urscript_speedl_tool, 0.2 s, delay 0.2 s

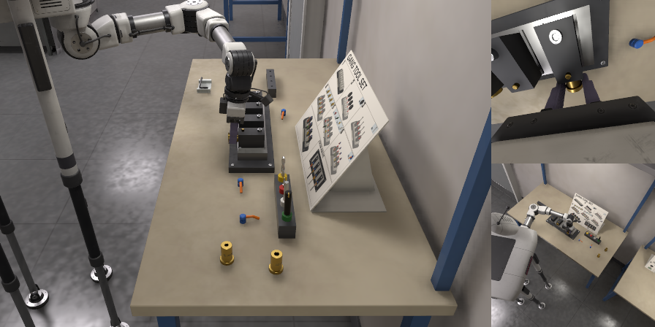R -38 674 1099, -10 100 1, 0 1 -100, 31. Base. Camera 1610, 0 57 82, 100 0 0

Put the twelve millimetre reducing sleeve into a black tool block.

speedl(in_tool([0.002, 0.002, -0.001, 0.00, 0.04, 0.00]), a=5)
rq_move(153)
set_base([0.000, 0.000, 0.00])
